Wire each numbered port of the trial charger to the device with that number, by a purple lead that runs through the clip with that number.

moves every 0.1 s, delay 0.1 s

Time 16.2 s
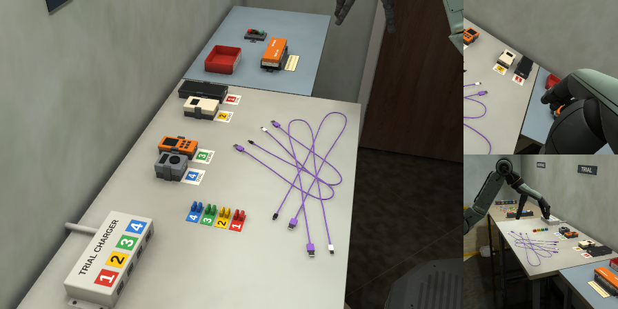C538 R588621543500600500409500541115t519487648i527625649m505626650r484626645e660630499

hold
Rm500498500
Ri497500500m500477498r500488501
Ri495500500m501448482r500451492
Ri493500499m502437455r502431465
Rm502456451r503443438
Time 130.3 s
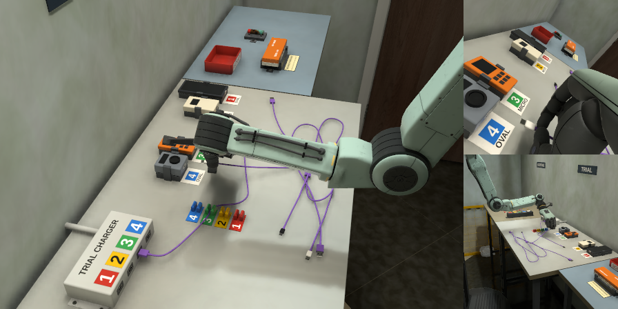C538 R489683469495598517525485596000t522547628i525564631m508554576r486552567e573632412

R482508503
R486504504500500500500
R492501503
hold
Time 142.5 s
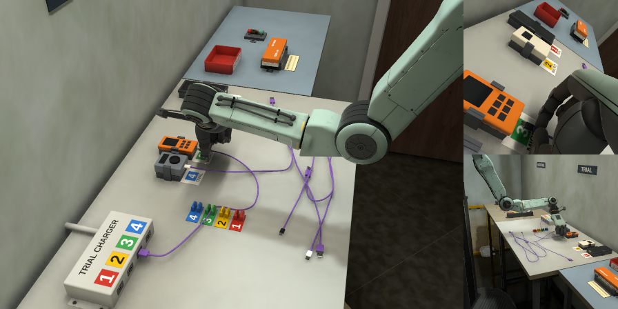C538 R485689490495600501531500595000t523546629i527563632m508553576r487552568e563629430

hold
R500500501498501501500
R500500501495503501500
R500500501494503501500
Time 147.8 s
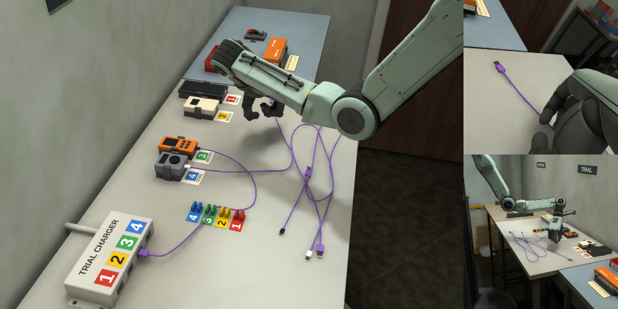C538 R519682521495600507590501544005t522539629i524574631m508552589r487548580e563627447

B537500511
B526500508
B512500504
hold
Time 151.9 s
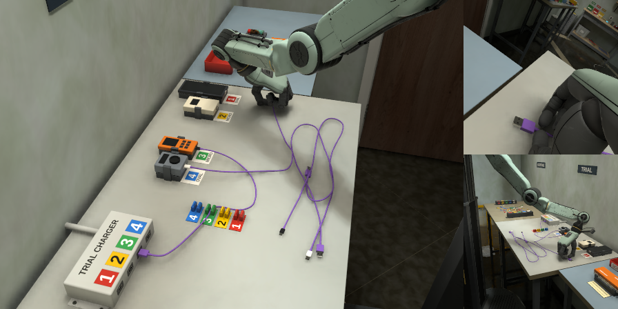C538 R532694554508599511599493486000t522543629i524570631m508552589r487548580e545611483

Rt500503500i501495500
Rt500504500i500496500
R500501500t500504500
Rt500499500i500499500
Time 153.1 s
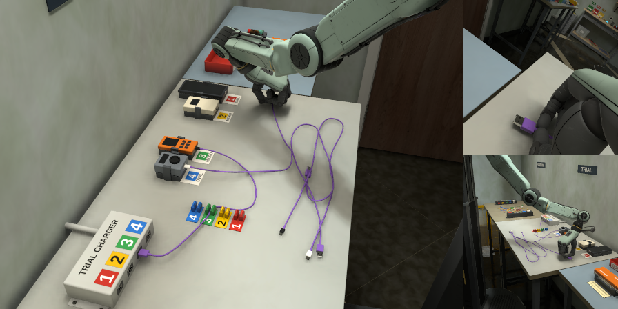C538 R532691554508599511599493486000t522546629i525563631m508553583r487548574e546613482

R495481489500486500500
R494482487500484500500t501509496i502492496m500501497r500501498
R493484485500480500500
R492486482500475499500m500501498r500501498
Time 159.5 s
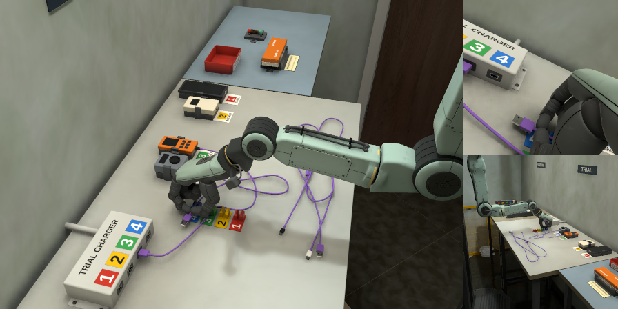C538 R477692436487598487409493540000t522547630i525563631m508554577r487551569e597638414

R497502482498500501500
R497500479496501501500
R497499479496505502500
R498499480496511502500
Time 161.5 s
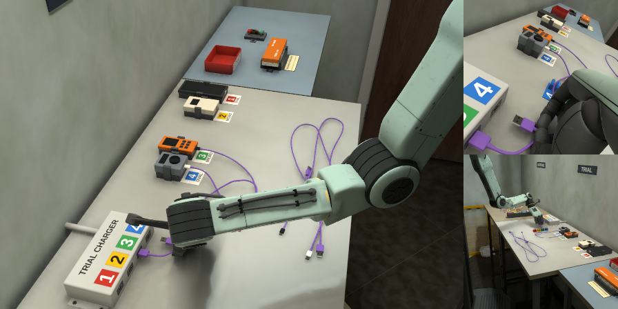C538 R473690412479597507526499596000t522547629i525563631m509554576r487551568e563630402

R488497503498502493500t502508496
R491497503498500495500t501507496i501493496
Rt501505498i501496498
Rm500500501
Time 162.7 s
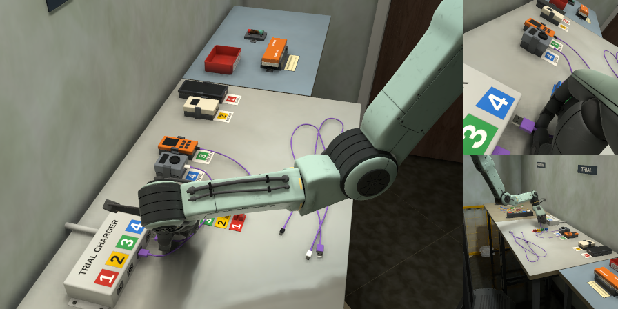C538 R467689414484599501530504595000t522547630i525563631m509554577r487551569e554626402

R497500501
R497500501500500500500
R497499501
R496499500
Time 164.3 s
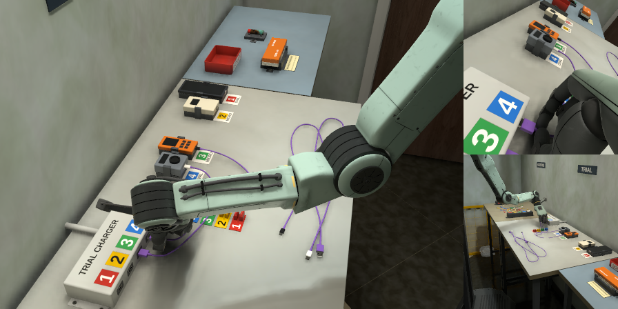C538 R464689414484599501530504595000t521547629i526563631m509554576r487551568e551625402

R489499501
R488499501
R489499501
R489499501
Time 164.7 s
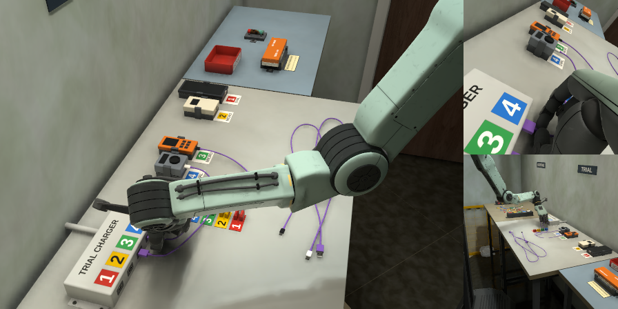C538 R463689414484599501530504595000t521547629i526563631m509554576r487551568e550624402

R488499501
hold
hold
R492499500t503508496i501492495m500500501
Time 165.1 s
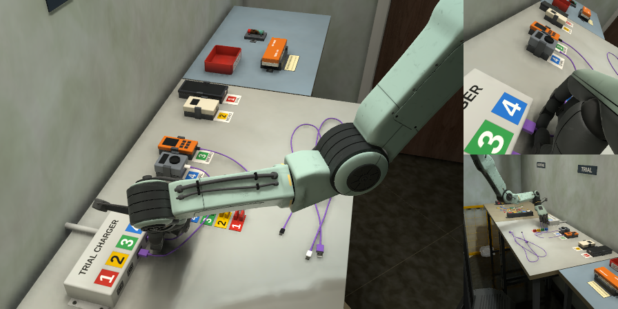C538 R463689414484599501530504595000t520547629i526563631m509554576r487551568e549623402

R496499499t502502497i500499497m500499505r500499504
R500499499t502495499i499507499m499500507r500497508
R505498498500500499500t502492500i499510499m499498510r500498507
R510493498i498510500m500498506r500499507
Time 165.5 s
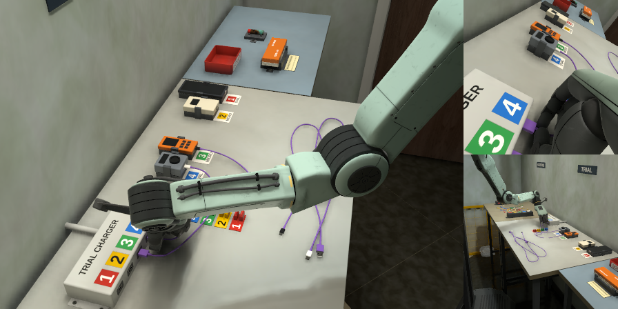C538 R463689414483599501530504595000t522545628i525567630m508553582r487549574e551624402

R514488496500499499500i499505501m500499505r500500505
R521486489501491500500
R527487483501482499500m500501502
R534492477501476499500i500499500m500501502
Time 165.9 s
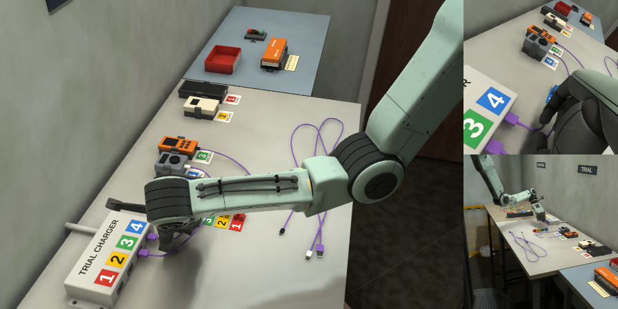C538 R470684410484599500521503598005t523539629i524575631m508551588r487549579e558628402

R541497472502471499500m500501501
R544500470502468500500
R545501469501468500500
R545501469501468500500
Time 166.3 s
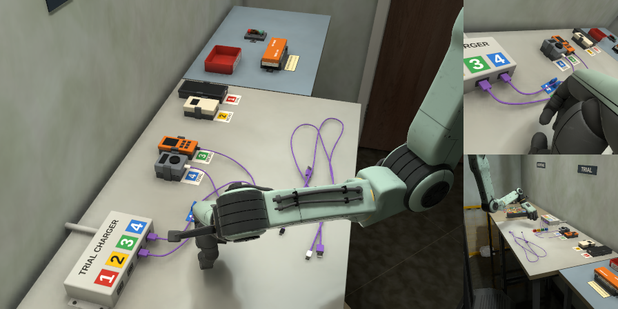C538 R488682398486599496477501597005t523539629i524574631m508552589r487549580e582636405

R544501469502468500500
R543501468502468500500
R543501468501468500500
R544501468500468500500
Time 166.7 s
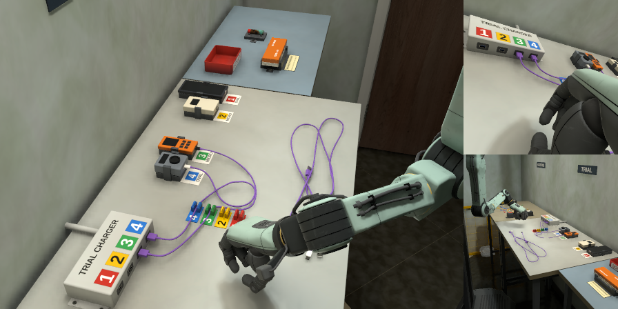C538 R507682384488599494435497576005t523539629i524574631m508552589r487549580e604638415

R544501468500468500500
R544501468500468500500
R544501467500467500500
R543501467500467500500
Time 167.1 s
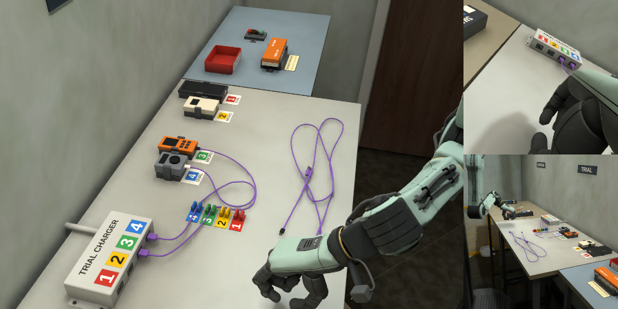C538 R526682369492599491407495537005t523539629i524574631m508552589r487549580e617635430

R543501467500468501500
R542501469499470501500
R539501471499472500500
R531500477499477500500
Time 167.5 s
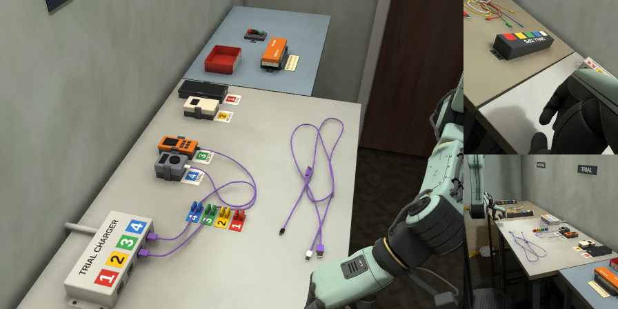C538 R545682355494599489401493491005t523539629i524574631m508552589r487549580e618632444

R521500483499484500500
R512501491499491499500
hold
hold
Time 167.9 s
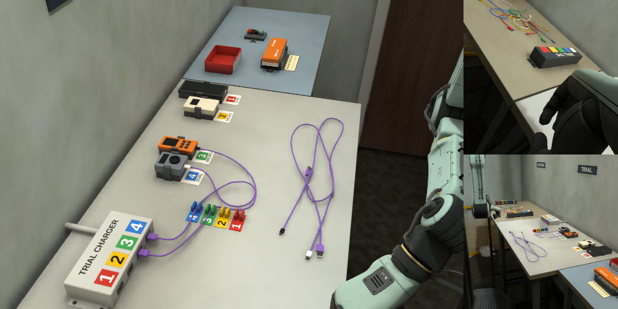C538 R552682349496599488405493471005t523539629i524574631m508552589r487549580e616631449

hold
R500500499 B500500497
B501500492
B501500484
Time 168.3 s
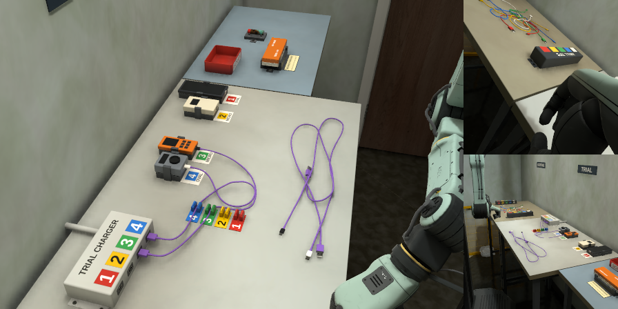C538 R552682349497599487404493471005t523539629i524574631m508552589r487549580e616630449

B502500476
R500500501 B502500468
B503500462
B503500456
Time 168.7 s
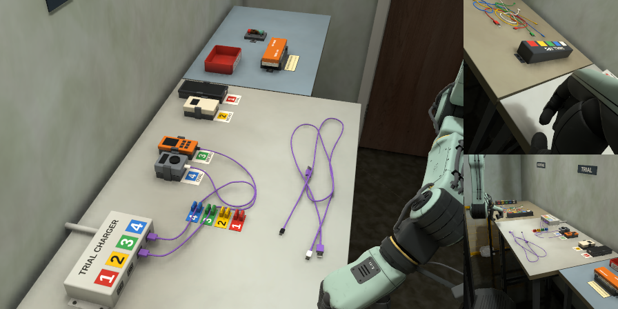C538 R547682355496599488402493479005t523539629i524574631m508552589r487549580e619630449

B504500451
B504500446
B504500442
B504500438
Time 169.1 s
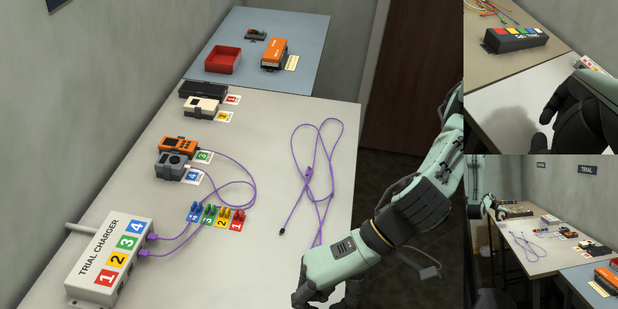C538 R539682368494599488400493495005t523539629i524574631m508552589r487549580e624630449

B505500435
R500500501 B505500434
B505500434
B505500434
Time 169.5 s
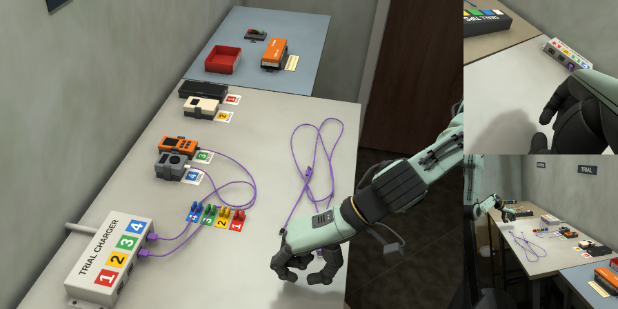C538 R532683386492599490401493515005t523539629i524574631m508552589r487549580e631630448

B505500435
B505500436
B504500439
B504500443
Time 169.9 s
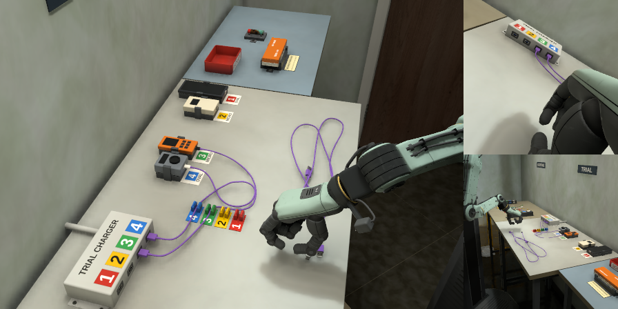C538 R528682405490599492406493534005t523539629i524574631m508552589r487549580e638630446

B504500448
B504500453
B503500459
R500500499 B503500465
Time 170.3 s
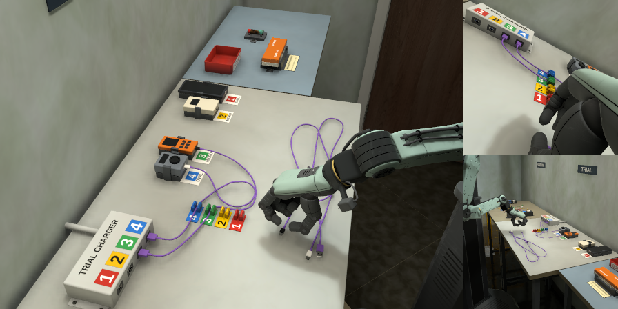C538 R528682419489599493413493548005t523539629i524574631m508552589r487549580e644630443

B502500472
B502500479
B501500486
hold
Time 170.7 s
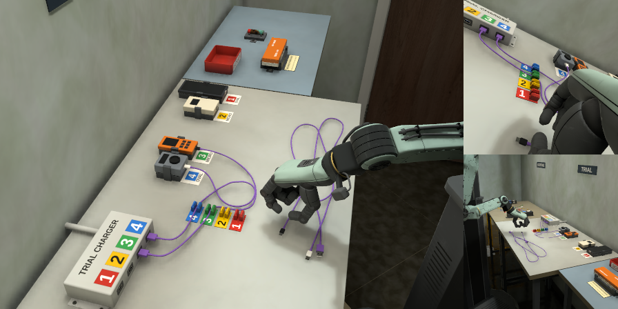C538 R529682427488599494417493555005t523539629i524574631m508552589r487549580e646630441

hold
R499500499
hold
R500500500
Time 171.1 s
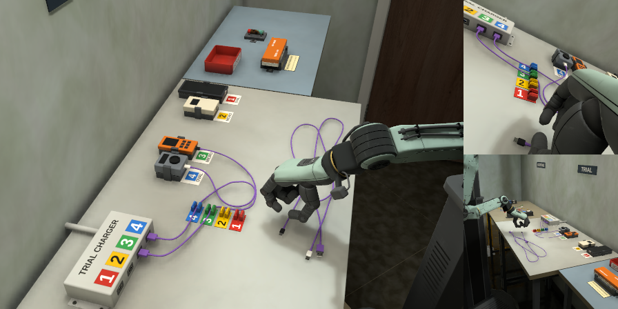C538 R529682427488599494417493555005t523539629i524574631m508552589r487549580e646630441

hold
hold
R502507502
R503514504
R502510503
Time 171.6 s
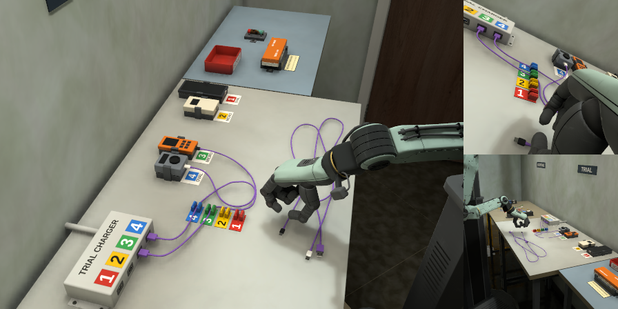C538 R529684427488599494417493555005t523539629i524574631m508552589r487549580e647630441

hold
R500500500
hold
R500501500
R500507500
R499514500
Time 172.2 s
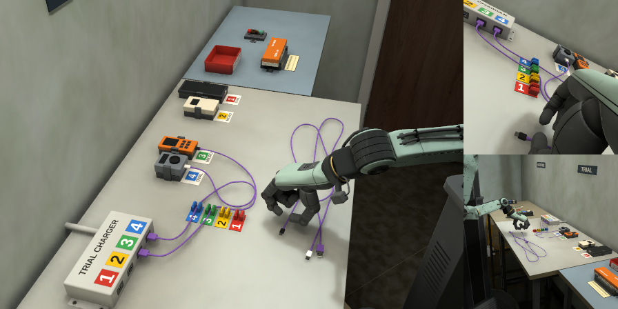C538 R530686428488599494417493555005t523539629i524574631m508552589r487549580e647630441

R499514500
R500512500
R500509500
R500506500
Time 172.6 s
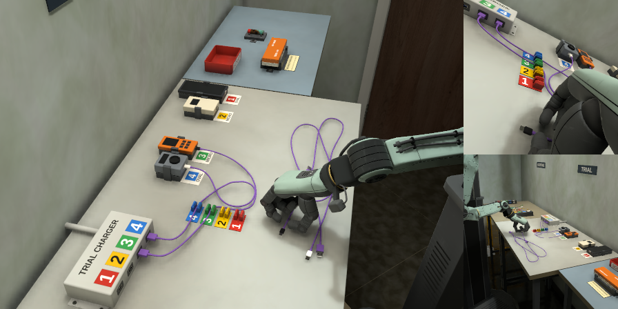C538 R530692428488599494417493555005t523539629i524574631m508552589r487549580e647630441

hold
hold
hold
Rt500503500i501496500
Rt500504500i501494500
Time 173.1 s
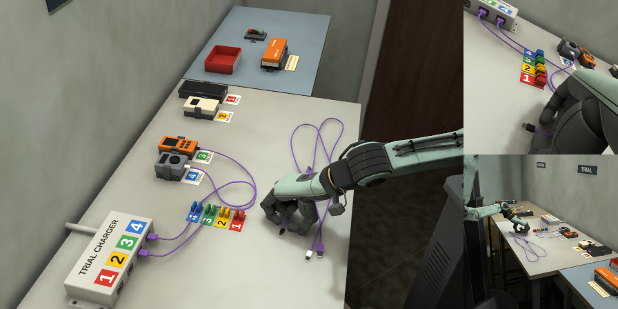C538 R530694428488599494417493555005t523539629i524574631m508552589r487549580e647630441

Rt500504500
Rt499503500i500494500
Rt499503500i500494500
Rt500503500
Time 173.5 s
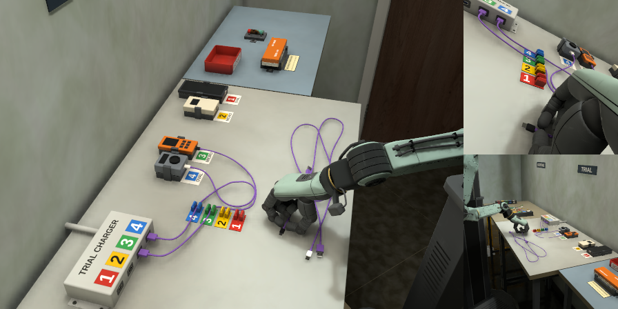C538 R530694428488599494417493555000t522544629i525566631m508552589r487549580e647630441

R500501500t500504500
Rt501502499i501497498
Rt501505497i501494496m500500496r500500497
Rt501506496i502492496
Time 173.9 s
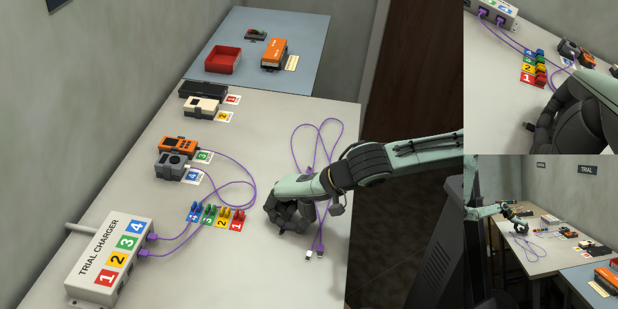C538 R530694428488599494417493555000t522546629i525563631m508552589r487549579e647630441

Rm500500496r500500496
Rm500500496r500500497
Rt500508496m500500496r500500497
Rm500500496r500500497
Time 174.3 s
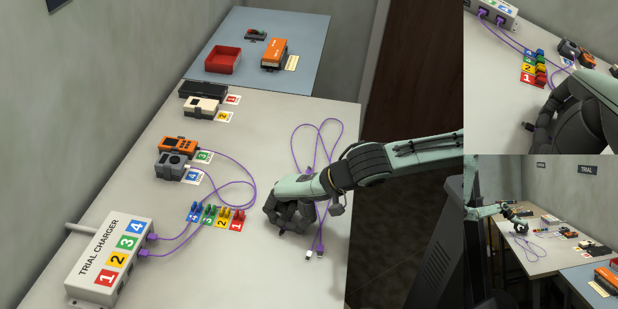C538 R530694428488599494417493555000t523546629i526562631m508553583r487549575e647630441

R500494501m500500496r500501497
R500483503499499500500i500492495m500500496r500501497
R499473507499500500500m500500497r500501497
R498467512t501509496i501491495m500501497r500501497
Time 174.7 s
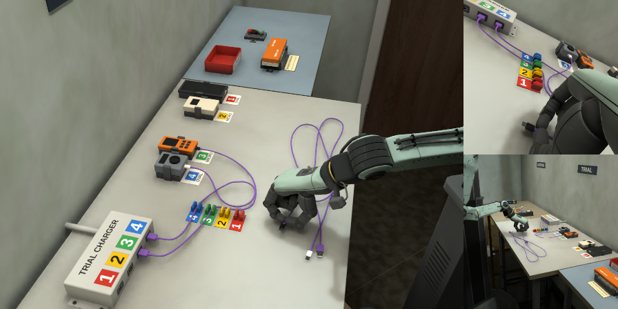C538 R530689429488599493417494555000t522546629i525562631m508553578r487550571e648630440

R496466519500501500500
R493469528m500501499r500501498
R492472533500502500500
R491473536
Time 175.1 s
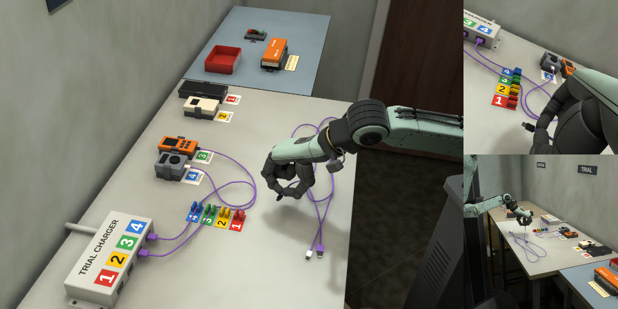C538 R527675439488599493417494556000t522546629i525562632m508554576r487551568e648630433

R490475537500502500500
R489475539500503500500
R488473543501503500500
R488471547501503500500
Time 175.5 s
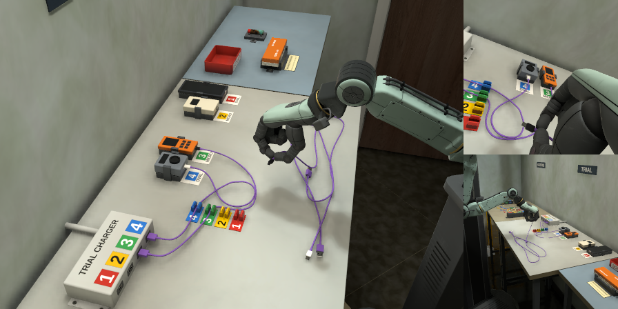C538 R523663456487599493420494559000t522546629i525562632m508554576r487551567e638633423

R487468549501503500500
R487467551501503500500
R488468552501503500500
R490469553500504499500
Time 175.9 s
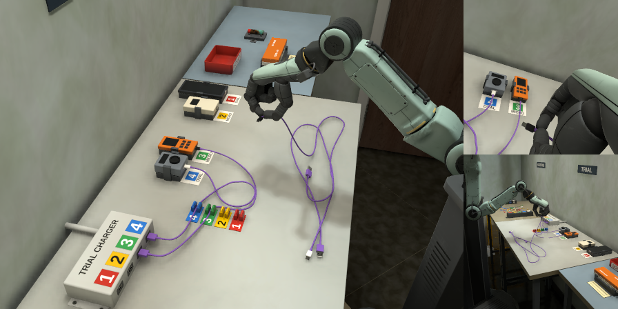C538 R518649478486599494422493562000t522546629i525562632m508554576r487551567e618638425

R495471555500505499500
R501474556501505500500
R507477557501505500500
R511479558501506500500
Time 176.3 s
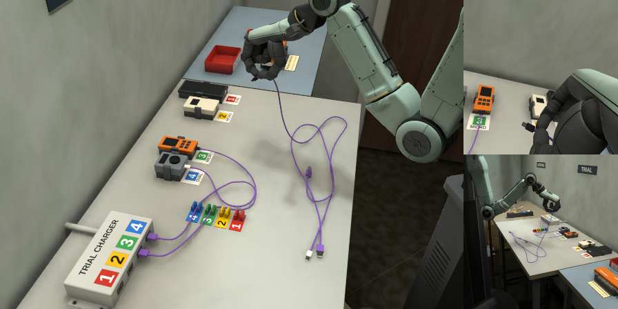C538 R517637503486599495426493567000t522546629i525562632m508554576r487551567e599637440

R513481558501506500500
R513482558500506499500
R513481558500507499500
R513481558501507500500
